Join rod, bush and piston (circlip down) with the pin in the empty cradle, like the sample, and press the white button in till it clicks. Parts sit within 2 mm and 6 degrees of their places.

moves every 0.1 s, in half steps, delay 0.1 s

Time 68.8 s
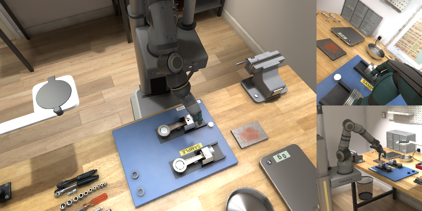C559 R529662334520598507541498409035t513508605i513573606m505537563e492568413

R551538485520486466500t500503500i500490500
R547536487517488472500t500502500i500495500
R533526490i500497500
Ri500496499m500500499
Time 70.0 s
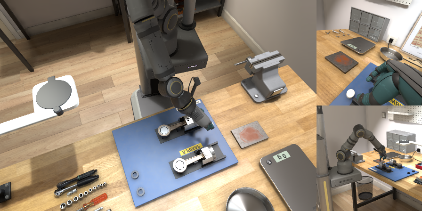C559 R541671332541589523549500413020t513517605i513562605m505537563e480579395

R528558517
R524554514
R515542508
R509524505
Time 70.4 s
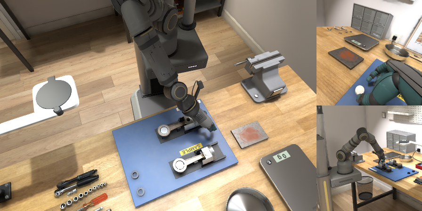C559 R545680335541589523549500413020t513516605i513562605m505537563e475586389

hold
hold
hold
R500500498t500502500i500499500
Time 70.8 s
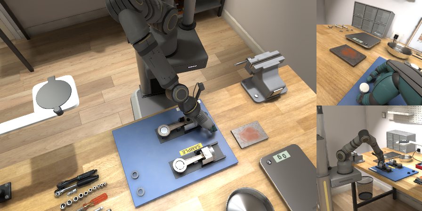C559 R546683335541589523549500413020t513516605i513562605m505537563e473589387

Rt500506500i500496500
hold
Rt500505500i500496500
Rt500505500i500496500
Rt500504500i500496500
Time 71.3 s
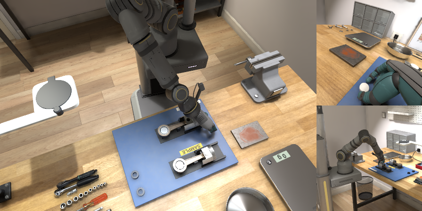C559 R546683335541589523549500413014t513521605i513559605m505537563e473589387

Rt500504500i500496500
Rt500501500i500499500
Rt500505499i500496499m500500499
Rt501509497i501492497m500500497
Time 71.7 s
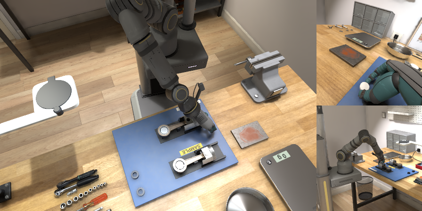C559 R546683335541589523549500413009t513525605i513556605m505537563e473589387

R500498500t501511496i501490497
R498484500t501510497m500500497
R496464500t501510497i502490497m500500497
R482440500500504500500t500506499i501493499
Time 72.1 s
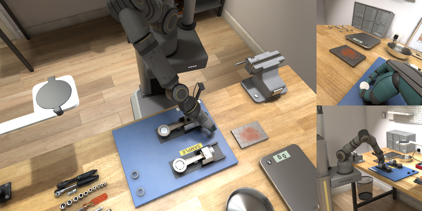C559 R546682335540589523549500413007t513526604i513555605m505537559e473588388

R464424502500508500500t500504499i501496499m500500497
R436424503500512500500
R414434503500514500500
R400450503502514500500t500506499i500494499
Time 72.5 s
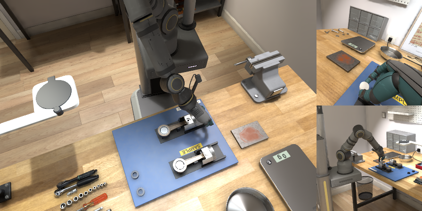C559 R539671335541589520545500411008t513526604i513555605m505537556e477579397

R400466503502514500500t500507498i500493498m500501499
R422492502t501508498i501492498m500501498
R450518501500506500500t501507498i501493498
R476524499500504500500t501504499i501496499
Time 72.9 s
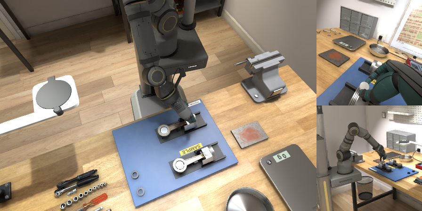C559 R525666336543589518538500408008t513526604i513555605m505538554e478573407

R490518499t500504499m500500501
R496508498
Rm500499502
hold
